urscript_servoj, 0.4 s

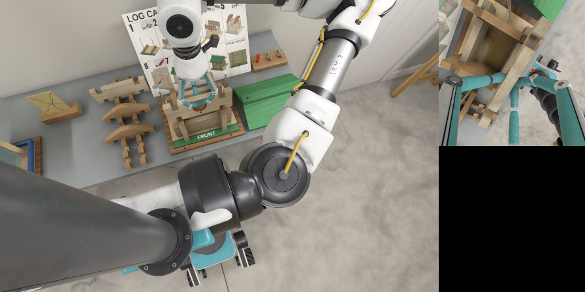R joints 108 52 -89 127 -74 95 78, 339 -139 211, 0 0 -100, -100 4 0, 10, tips 0 -17 199, 4 7 196, -4 7 196. Torso joints 361. Base. Camera -38 -97 792, 35 -9 -93, -32 -95 -3
servoj([1.8913, 0.9065, -1.5571, 2.2121, -1.2876, 1.6565, 1.3545])
rq_move(241)
set_thumb([0.000, -0.017, 0.199])
set_index([0.004, 0.007, 0.196])
set_middle([-0.004, 0.007, 0.196])
set_torso([0.361])
set_base([0.000, 0.000, 0.0000])

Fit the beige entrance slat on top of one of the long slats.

servoj([1.8679, 0.9113, -1.5757, 2.2763, -1.3820, 1.6220, 1.4024])
rq_move(224)
set_thumb([0.000, 0.010, 0.188])
set_index([-0.018, -0.011, 0.183])
set_middle([0.016, -0.010, 0.184])
set_base([0.000, 0.000, 0.0002])
